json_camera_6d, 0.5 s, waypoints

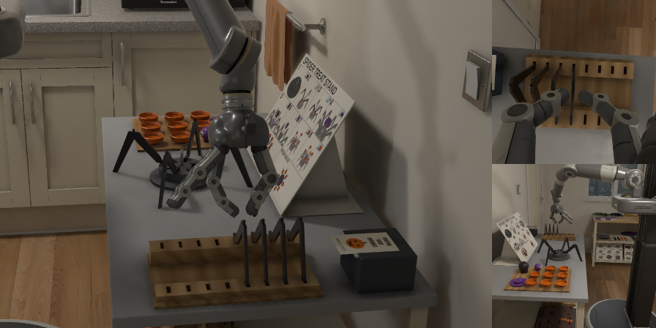R -7 75 1514, 5 100 -2, -98 4 -18, 12, tips 0 -19 176, 30 124 157, 0 16 178, -30 125 157. Base. Camera 781, 3 -93 -37
{"arm": {"position": [-0.007, 0.075, 1.514], "rotation": [0.183, -0.026, -0.983, -0.982, 0.043, -0.184], "gripper": 0.012, "thumb": [0.000, -0.019, 0.176], "index": [0.030, 0.124, 0.157], "middle": [0.000, 0.016, 0.178], "ring": [-0.030, 0.125, 0.157]}, "base": [0.000, 0.000, 0.000]}

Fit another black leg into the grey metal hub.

{"arm": {"position": [-0.008, 0.102, 1.523], "rotation": [0.184, -0.025, -0.983, -0.982, 0.046, -0.185], "gripper": 0.012, "thumb": [0.000, -0.019, 0.175], "index": [0.030, 0.124, 0.157], "middle": [0.000, 0.017, 0.178], "ring": [-0.030, 0.126, 0.156]}, "base": [0.000, 0.000, -0.001]}
